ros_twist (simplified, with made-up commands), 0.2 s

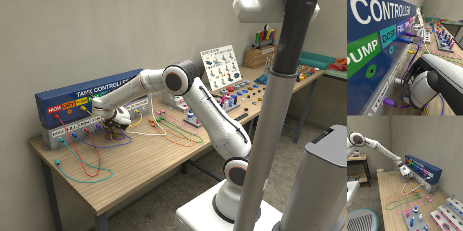R 803 85 36, 50 5 -86, 11 -99 0, 0, tips 22 57 153, 26 77 156, 9 61 92, -14 58 82, -31 58 74. Base. Camera -294 652 746, 66 -60 -46, -65 -76 6

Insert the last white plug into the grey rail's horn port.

twist: {linear: {x: 0.018, y: 0.012, z: 0.005}, angular: {x: 0.00, y: 0.00, z: 0.00}}
gripper: {position: 0.000}
thumb: {thumb_x: 0.000, thumb_y: 0.000, thumb_z: 0.000}
index: {index_x: 0.000, index_y: 0.000, index_z: 0.000}
middle: {middle_x: 0.000, middle_y: 0.005, middle_z: -0.008}
ring: {ring_x: -0.001, ring_y: 0.008, ring_z: -0.003}
little: {little_x: -0.003, little_y: 0.005, little_z: -0.010}
cmd_vel: {linear: {x: -0.002, y: 0.000}, angular: {z: 0.00}}
